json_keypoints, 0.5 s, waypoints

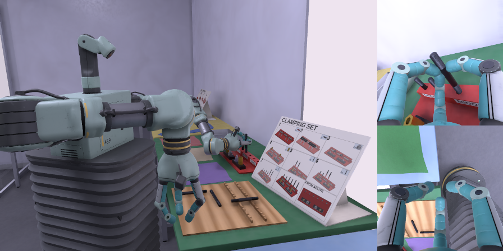R 481 -301 160, 1 0 -100, -100 8 -1, 25, tips 0 -21 147, 18 11 147, -18 10 147. L 499 589 108, 56 83 -4, 83 -56 1, 6, tips 0 18 132, 5 -4 131, -7 -5 131. Base. Camera 707 -835 486, -34 92 -20, 94 34 -3
{"right": {"points": [480.6, -300.9, 279.9, 503.9, -302.5, 160.1, 458.5, -299.1, 159.8], "thumb": [0.0, -20.5, 146.9], "index": [18.0, 10.5, 146.6], "middle": [-18.1, 10.3, 146.6]}, "left": {"points": [431.5, 490.1, 112.9, 509.9, 581.8, 108.5, 488.2, 596.6, 108.2], "thumb": [0.0, 18.2, 132.2], "index": [5.2, -4.5, 130.7], "middle": [-6.9, -4.7, 131.1]}, "base": [0.0, 0.0, 0.000]}

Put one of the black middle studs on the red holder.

{"right": {"points": [480.4, -300.9, 280.1, 503.9, -302.5, 160.2, 458.2, -299.0, 160.0], "thumb": [0.0, -20.6, 146.9], "index": [18.7, 10.4, 146.5], "middle": [-18.2, 10.3, 146.6]}, "left": {"points": [432.1, 489.2, 110.6, 507.2, 583.3, 107.0, 490.5, 594.4, 106.8], "thumb": [0.0, 11.4, 128.3], "index": [-0.3, 0.4, 126.1], "middle": [0.1, 0.1, 125.3]}, "base": [-0.1, -0.1, 0.000]}
